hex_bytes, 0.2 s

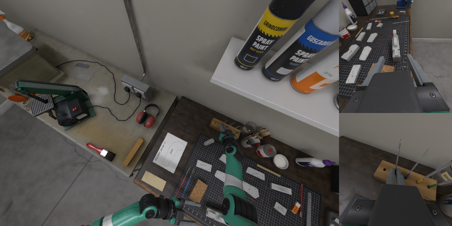R 339 766 212, 14 64 75, 98 0 -18, 4. L 120 688 -225, 82 50 -27, -31 1 -95, 62. Base. Camera 1674, 0 93 36, 100 0 0

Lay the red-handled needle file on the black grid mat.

84E8007BE800800800FFF80080080080080080038D800800800
